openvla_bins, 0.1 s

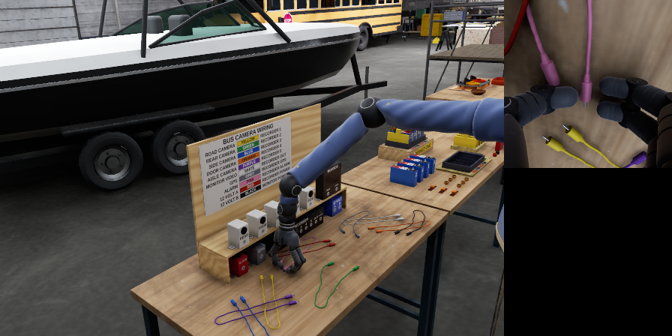R 137 414 1748, -1 98 22, 80 14 -59, 22, tips 0 -23 158, 15 22 160, -15 22 160. Base. Camera 1012, -5 -94 -35

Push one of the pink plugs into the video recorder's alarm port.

130 127 131 128 128 128 38 128 128 128 128 128 128 128 128 128 128 128 128
